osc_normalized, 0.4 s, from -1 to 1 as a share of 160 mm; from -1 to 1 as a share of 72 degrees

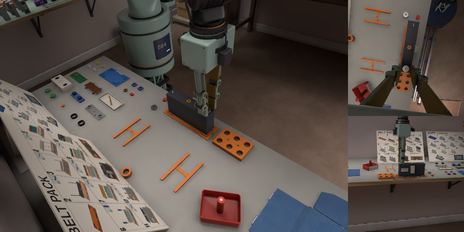R 729 -348 123, 0 0 -100, -3 100 0, 31. Base. Camera 1051 -761 606, -54 46 -71, 71 70 -9

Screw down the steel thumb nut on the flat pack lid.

[-0.001, -0.001, 0.000, 0.000, 0.000, 0.488, 0.64, 0.000, 0.000, 0.000]
